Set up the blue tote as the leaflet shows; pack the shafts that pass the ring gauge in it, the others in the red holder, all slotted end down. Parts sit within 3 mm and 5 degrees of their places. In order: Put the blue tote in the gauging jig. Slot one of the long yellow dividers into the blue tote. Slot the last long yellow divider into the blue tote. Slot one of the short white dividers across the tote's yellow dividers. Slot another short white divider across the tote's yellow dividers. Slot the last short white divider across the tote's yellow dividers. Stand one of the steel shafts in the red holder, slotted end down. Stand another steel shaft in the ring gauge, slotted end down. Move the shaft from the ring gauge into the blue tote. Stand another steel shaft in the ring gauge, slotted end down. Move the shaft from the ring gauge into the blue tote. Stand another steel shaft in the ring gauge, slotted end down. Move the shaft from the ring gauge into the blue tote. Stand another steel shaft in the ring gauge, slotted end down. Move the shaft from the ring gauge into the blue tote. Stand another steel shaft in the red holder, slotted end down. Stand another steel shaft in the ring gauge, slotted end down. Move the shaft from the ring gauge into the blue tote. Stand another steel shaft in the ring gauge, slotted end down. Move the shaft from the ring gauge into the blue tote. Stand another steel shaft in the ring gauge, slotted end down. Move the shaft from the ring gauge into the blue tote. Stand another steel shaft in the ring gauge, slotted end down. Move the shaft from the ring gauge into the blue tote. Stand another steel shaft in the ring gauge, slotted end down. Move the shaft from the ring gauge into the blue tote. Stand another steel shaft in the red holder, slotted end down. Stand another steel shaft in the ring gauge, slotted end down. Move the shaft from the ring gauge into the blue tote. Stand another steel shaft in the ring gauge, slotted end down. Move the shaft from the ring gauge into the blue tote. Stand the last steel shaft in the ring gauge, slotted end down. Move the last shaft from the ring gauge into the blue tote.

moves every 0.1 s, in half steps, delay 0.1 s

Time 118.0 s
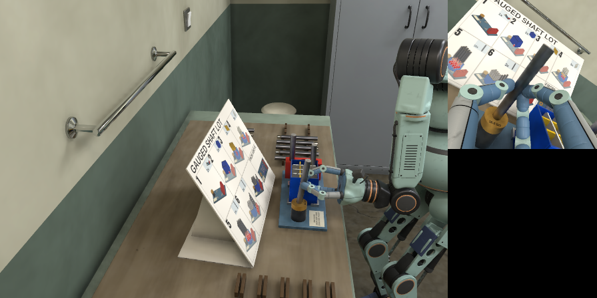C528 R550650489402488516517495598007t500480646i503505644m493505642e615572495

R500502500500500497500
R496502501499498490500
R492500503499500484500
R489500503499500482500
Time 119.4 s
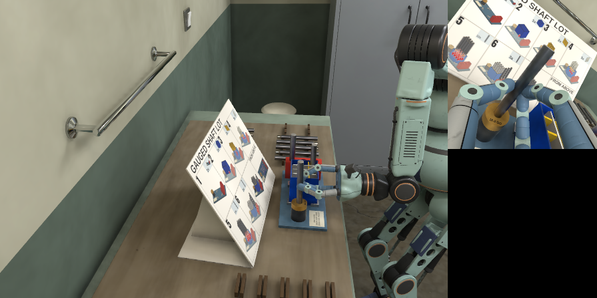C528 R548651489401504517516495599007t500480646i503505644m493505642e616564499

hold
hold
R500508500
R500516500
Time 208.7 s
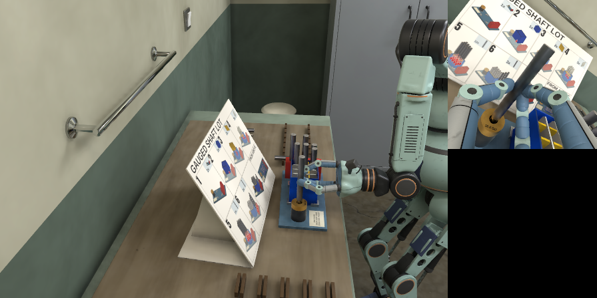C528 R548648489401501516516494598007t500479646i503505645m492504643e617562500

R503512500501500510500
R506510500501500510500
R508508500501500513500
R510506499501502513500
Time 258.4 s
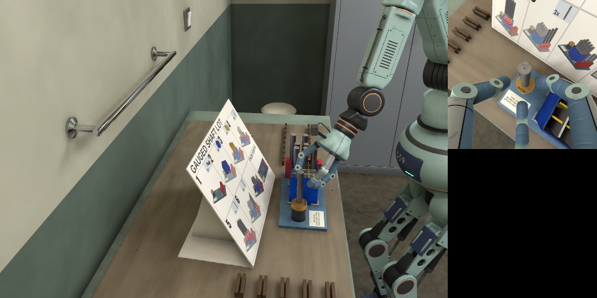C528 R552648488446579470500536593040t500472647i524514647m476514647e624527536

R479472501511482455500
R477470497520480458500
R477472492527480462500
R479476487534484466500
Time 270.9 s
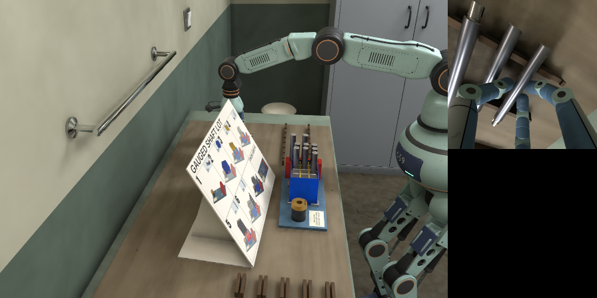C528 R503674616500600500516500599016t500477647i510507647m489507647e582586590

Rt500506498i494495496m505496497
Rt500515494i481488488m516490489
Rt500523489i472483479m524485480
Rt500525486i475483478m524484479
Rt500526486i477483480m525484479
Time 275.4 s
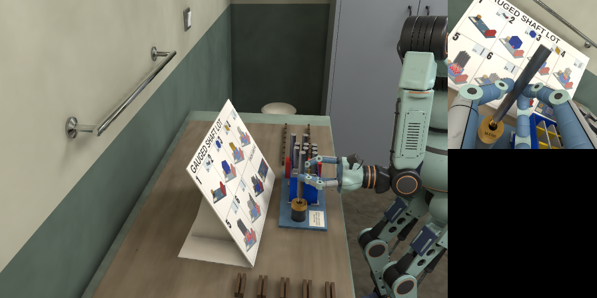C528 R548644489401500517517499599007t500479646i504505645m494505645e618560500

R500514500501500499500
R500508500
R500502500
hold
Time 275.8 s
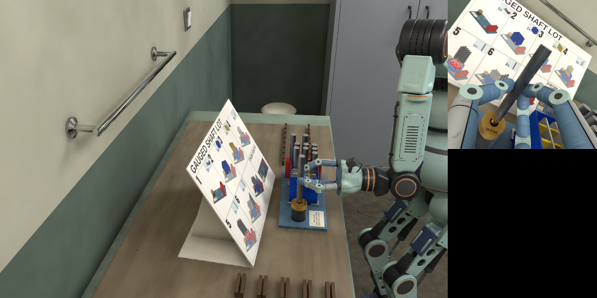C528 R548646489401501517517498599007t500479646i504505645m494505645e617562500

hold
R500506500500500506500
R503512500501500510500
R503514500501500510500
R503510500503500508500
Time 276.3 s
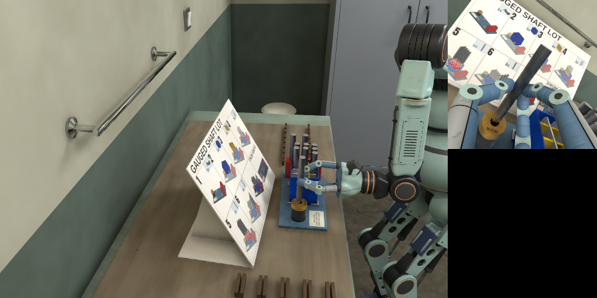C528 R548648489401498517517498599007t500479646i504505645m494505645e616565498

R506510500503500511500
R508508497501500513500
R508506497503500511500
R510506499501500510500
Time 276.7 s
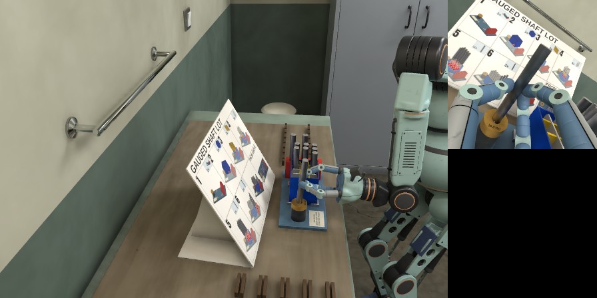C528 R549649489402489517517498598007t500479646i504505645m494505645e615571496

R507506499501500507500
R504506499
R500502500500500497500
R496500501499500490500
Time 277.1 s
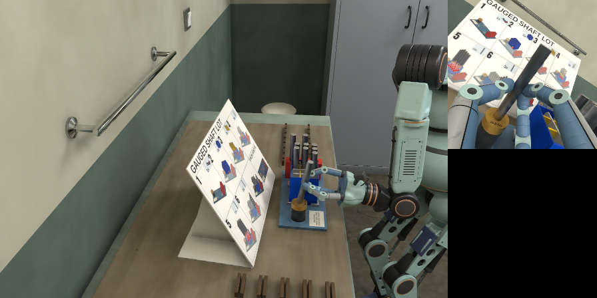C528 R551650488403484517517498598007t500479646i504505645m494505645e615575494

R492500503497500483500
R489500503496500482500
R489498503497500483500
R490498501499500487500
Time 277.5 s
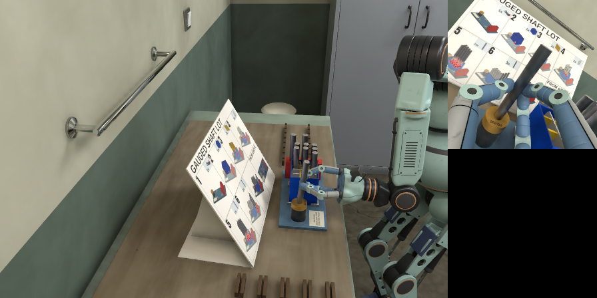C528 R549651489402494517517498599007t500479646i504505645m494505645e616569496

R496498501499500493500
hold
R500498500
hold
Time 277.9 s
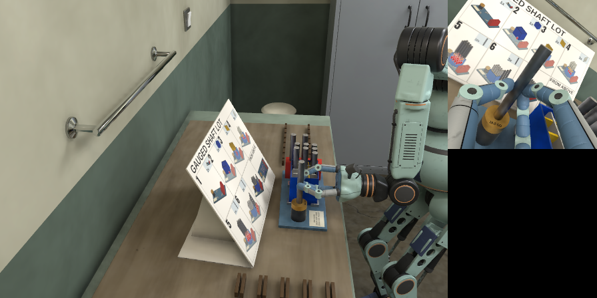C528 R548651489401500517517498599007t500479646i504505645m494505645e616566498

hold
R500506500
R500516500
R500524500
R500526500
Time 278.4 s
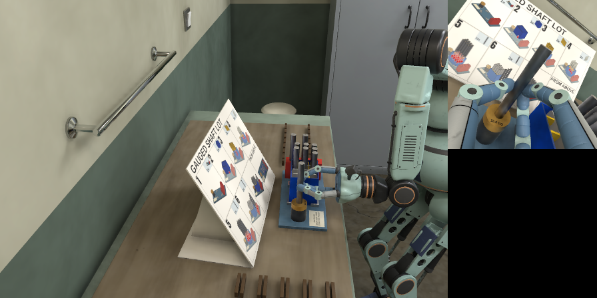C528 R548652489401500517517498599007t500479646i504505645m494505645e615567498

R500524500
R500518500
R500510500
hold
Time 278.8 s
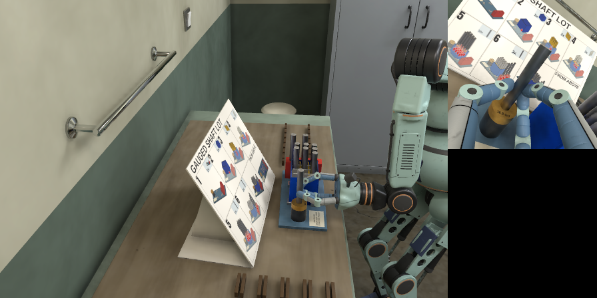C528 R548657489401500517517498599007t500479646i504505645m494505645e614572496

hold
Rt500519491i481487485m519488486
R500498500t500507498i493495496m507496496
Rt500499500i501500500m499500500
Rt500497500i503501500m498501500
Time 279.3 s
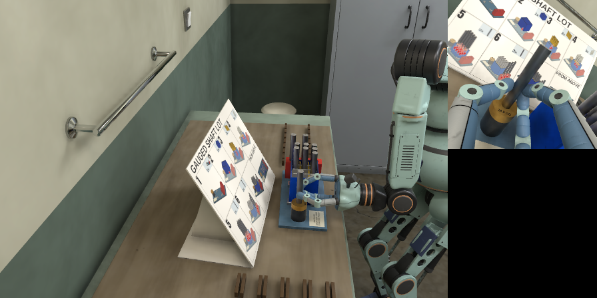C528 R548658489401500517517498599009t500478647i504505645m493505645e614572496

R497496500t500495499i504502499m496502499
R499494501499498499500t500489499i516508500m486507500
R503482500496496493500i519508501m484508501
R506468500493492484500t500497500i515506502m487506502
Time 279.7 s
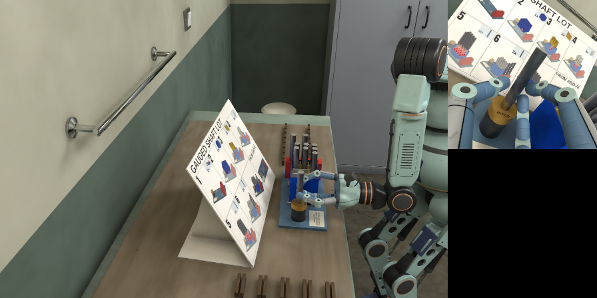C528 R548657489401502516516499599026t500470646i513510645m485509645e614571496

R511468500486484469500t500504500m494503501
R514480500477478455500
R516486501473478448500
R514490503472480446500
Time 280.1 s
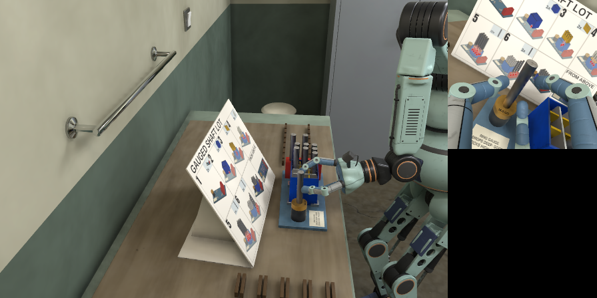C528 R550652488404528501504509600040t500471646i524514646m476514646e618553505

R511490503472482444500
R506488503474484443500
R501484504477484443500
R496482504480484446500
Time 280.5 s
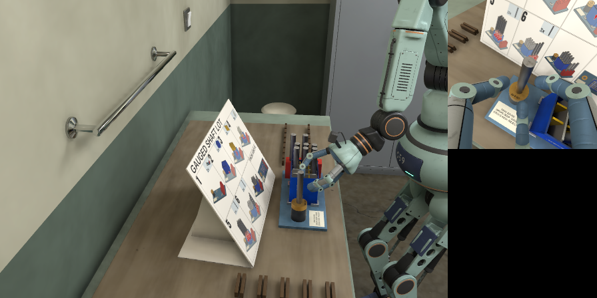C528 R553650488424562481499529596040t500472646i524514646m476514646e622533525

R489480506487486448500
R484476504494484449500
R480474503504482453500
R477474503511482455500
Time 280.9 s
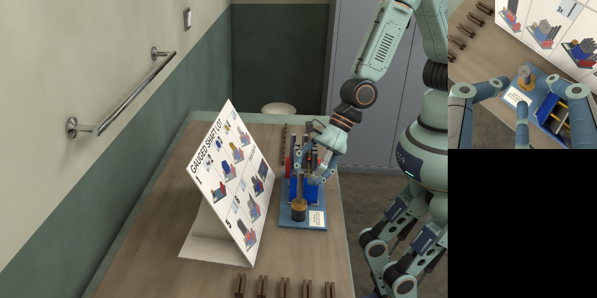C528 R552646489454583468500536593040t500472646i524514646m476514646e624525539

R477474494520482458500
R477474492527482462500
R479478490534482466500
R482482487538484470500
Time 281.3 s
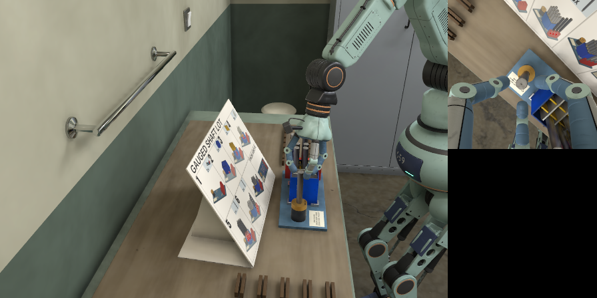C528 R548641488485597480496520598040t500472646i524514646m476514646e620529539

R486492489532490479500
R490502493521494487500
R497506497511498494500
hold
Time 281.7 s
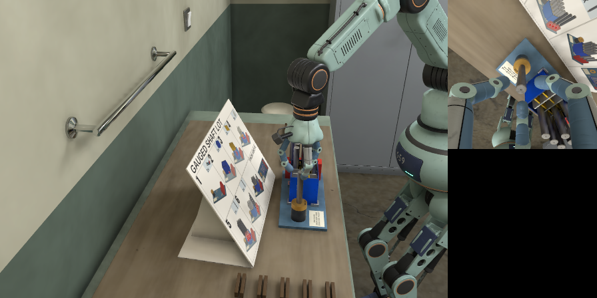C528 R546639487500600499490501600040t500472646i524514646m476514646e612538531

R501500499
hold
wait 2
R499504499t500504500i496498500m504498500
R499506496
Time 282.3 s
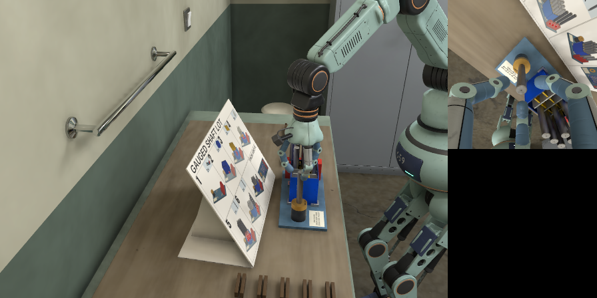C528 R546640487500600500491500600040t500472646i524514646m476514646e612539530

R499504496t500504500i496498500
Rt500504500i496498500m504498500
Rt500504500i496498500m504498500
Rt500504500i496498500m504498500
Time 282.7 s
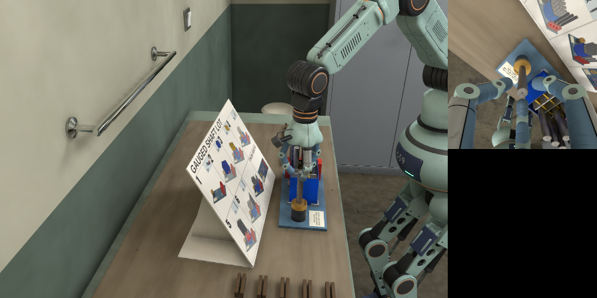C528 R546640486500600500491500600030t500477646i520512646m480512646e611539530

Rt500504500i496497500m504498500
Rt500504500i496497500m504498500
Rt500504500i496497500m504497500
Rt500504500i496498500m504497500
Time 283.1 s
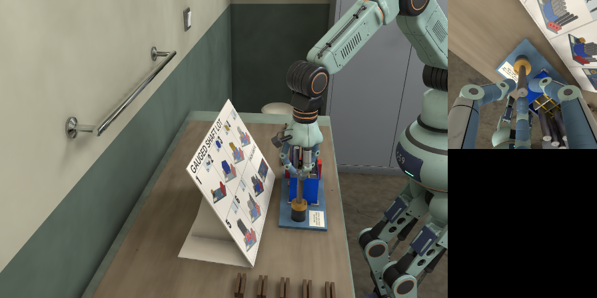C528 R546640486500600500491500600020t500482646i516509647m485509646e611539530

Rt500504500i496498500m504497500
Rt500504501i495498500m499500500
Rt500500501i499500499m501499499
Rt500507496i489494494m511493494
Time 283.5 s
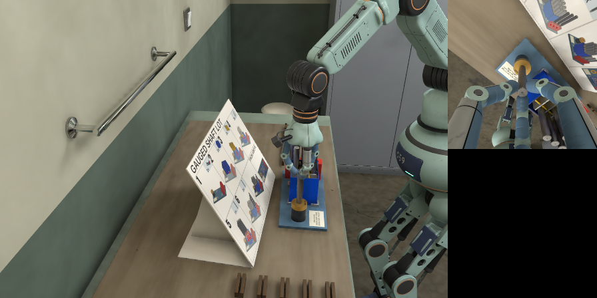C528 R546640486500600500491500600013t500486647i512507648m486508647e611539530

Rt500513492i482490488m520489488
Rt500514492i481489488m521489488
hold
R503498500i482490489m519489488
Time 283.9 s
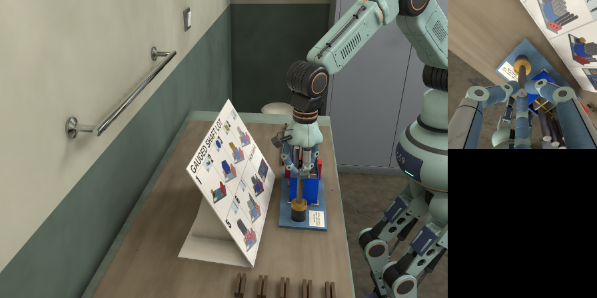C528 R546641486500600500491500600010t500487646i511506646m488507646e611539530

R503496500
R501490501
R500482500
R500476500
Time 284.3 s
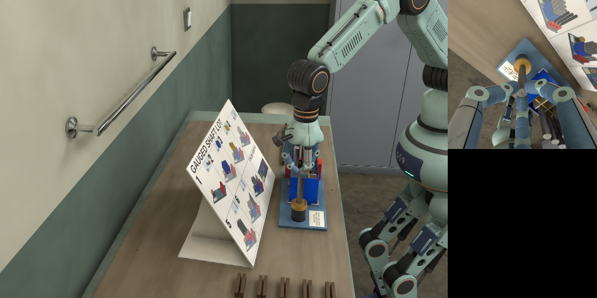C528 R547639486500600500491500600010t500487646i511506646m488507646e612539530

R500472500
R500470500t500515491i480490486m521488486
R500472500t500517490i477488484m523487484
R500470500t500519488i475487482m526486481
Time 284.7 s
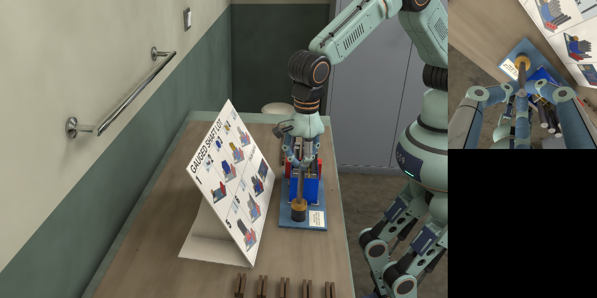C528 R547634486500600500491500600010t500487646i511506646m488507646e613537531

R500460500
R501450501
R504442513t500518489m525485481
R506438531
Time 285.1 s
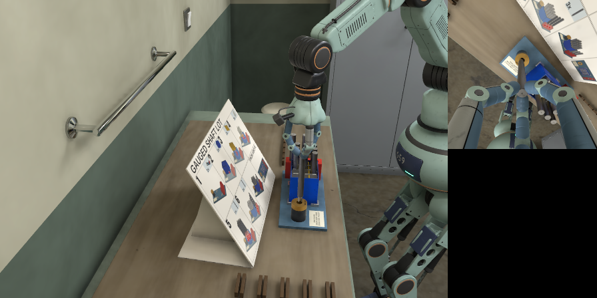C528 R547624487500600500491500600009t500488645i511506646m488507646e615535532

R511450562
R516460586
R521468589
R526474576
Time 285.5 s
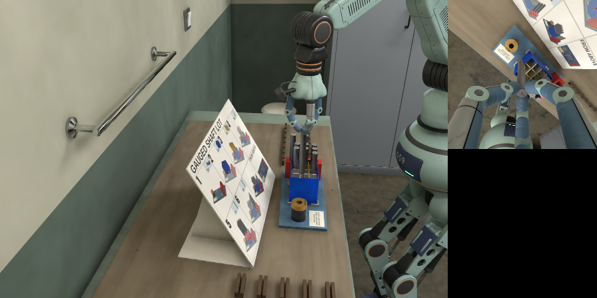C528 R549614501499600500491500600009t500487645i511506646m488507646e622527540

R520490551
R514508528
R507516513
R501514504501500499500
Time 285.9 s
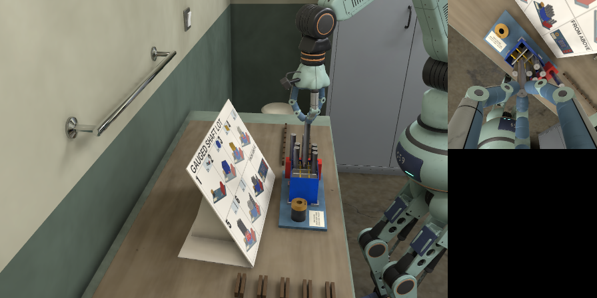C528 R553614511500600500491500600009t500487645i511506646m488507646e628521547

R500510500
hold
hold
hold
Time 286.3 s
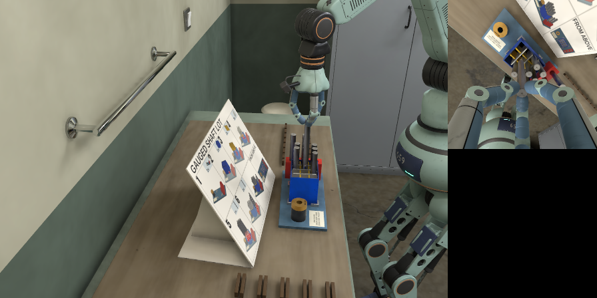C528 R553615511500600500491500600009t500487645i511506646m488507646e627522547

R500508497503500500500
R499524496506498500500
R499552496504500501500
R500574497501500501500
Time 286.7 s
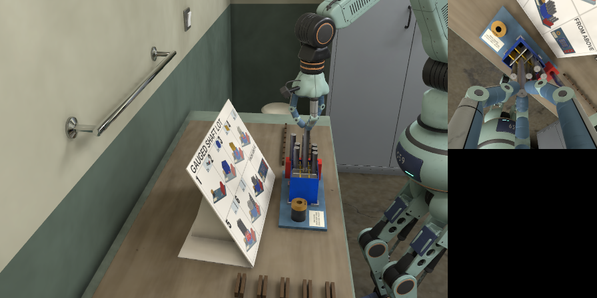C528 R553619511500600503490497599009t500487645i511506646m488507646e626523545

R501584499
R500576500
R500554500
R500528500
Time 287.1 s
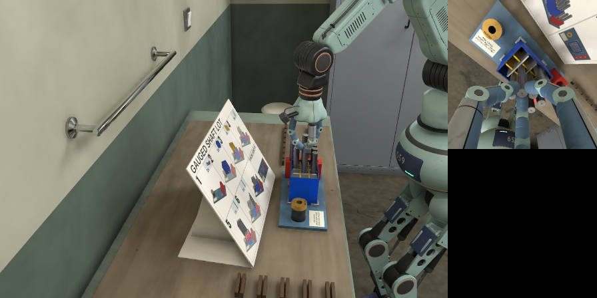C528 R553637511500600503490497599009t500487645i511506646m488507646e620527542

R501514501
R501510501
hold
hold
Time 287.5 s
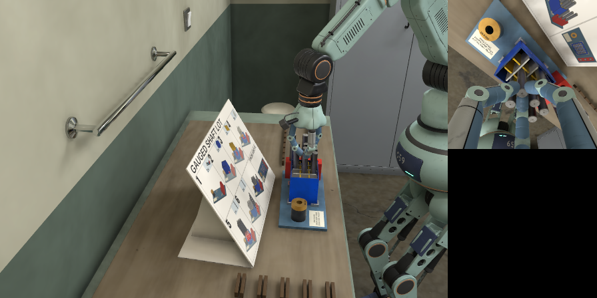C528 R553640511499600503490497599009t500487645i511506646m488507646e618529542

Rt500500498i492497494m506496497
Rt500491500i506503499m501500500
Rt500491499
Rt500491500i505504499m501501500
R499502499t500499500i506504501
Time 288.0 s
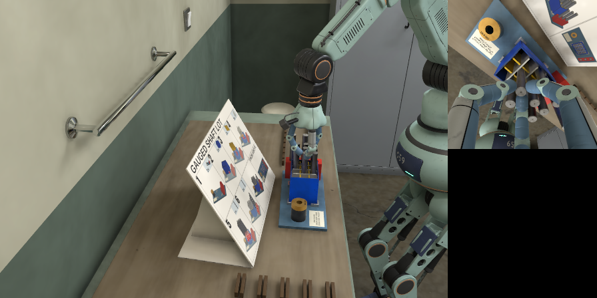C528 R553640511500600503490497599016t500480645i514507645m489506646e618529542

Rt500504501i502502501
R500500500t500506500
Rt500505500i499499501
hold
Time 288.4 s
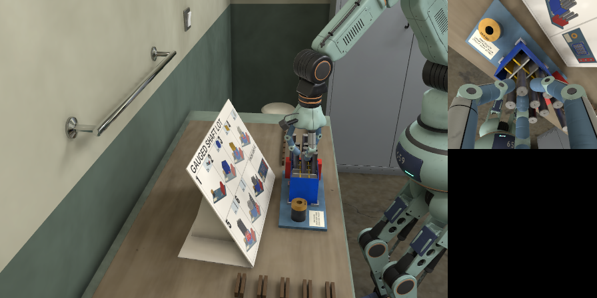C528 R553640511500600503490497599019t500481645i518510645m489507646e618529541

hold
hold
hold
R500474500t500492502i504503501m490505501
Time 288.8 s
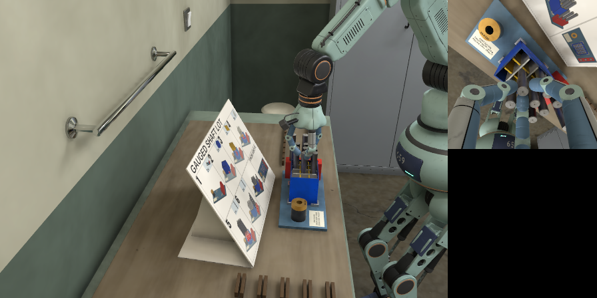C528 R553640511500600503490497599017t500484645i517509646m489507646e618529541

R499452501t500491502m489506501
R492448520500502500500
R480458542t500497500
R463478571500504500500i501501500
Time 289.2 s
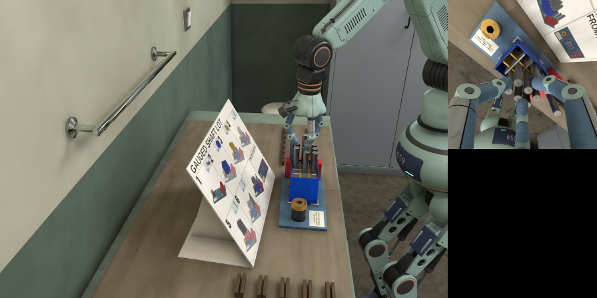C528 R552631514499600503491497600032t500475647i521512647m479512647e621526544

R452498596500508500500
R448514609499508499500
R445520612500508500500
R445524612500508500500
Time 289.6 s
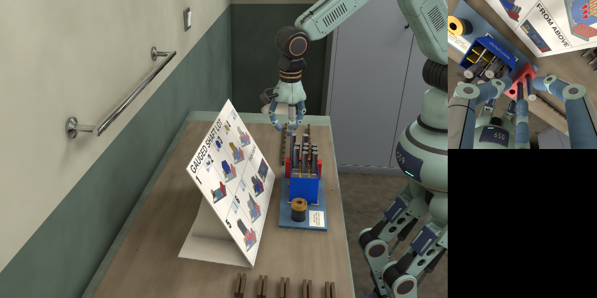C528 R541631535500600502496498600034t500475646i522513647m478513647e617527551

R447524610500508500500
R447524613501508501500
R447524613500510503500
R448526609499510501500
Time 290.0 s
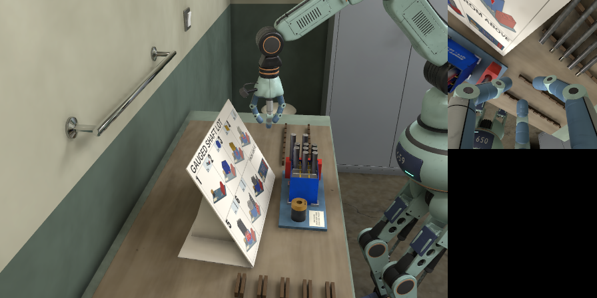C528 R530636559500600501502499600034t500475646i522513647m478513647e608533559

R444528608500508500500
R439534606501508501500
R438538602501508501500
R438544599501508501500
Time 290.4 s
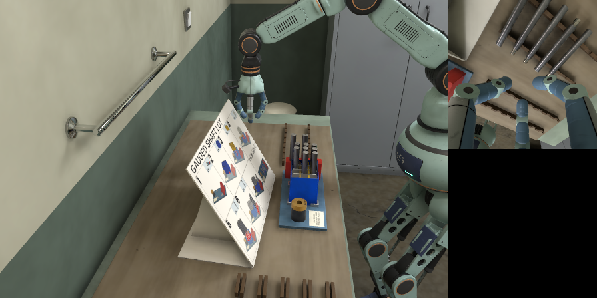C528 R517643583501600500509500600034t500475646i522513647m478513647e598544570

R437552595501508501500
R441564585499508501500
R449574574499506501500
R469570545
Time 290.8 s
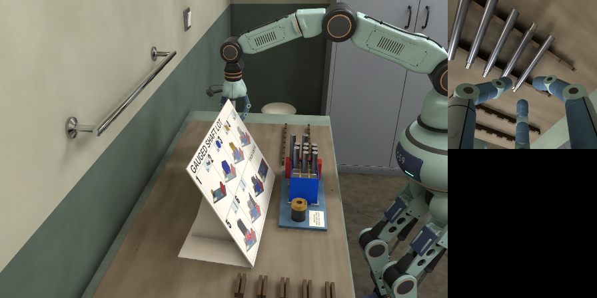C528 R504655602501600499515501599034t500475646i522513647m478513647e586566581

R486558517
R496530501
R499510499
hold
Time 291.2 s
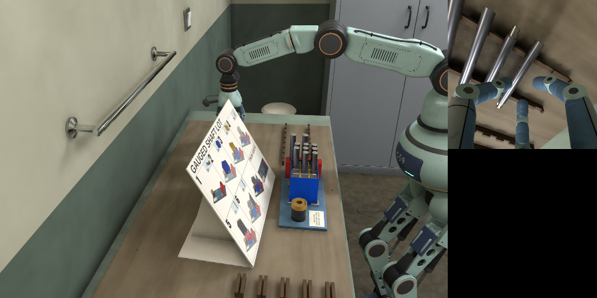C528 R501665607501600499515500599034t500475646i522513647m478513647e582580585

hold
R500518497
R503538497
R503544497
R501538499
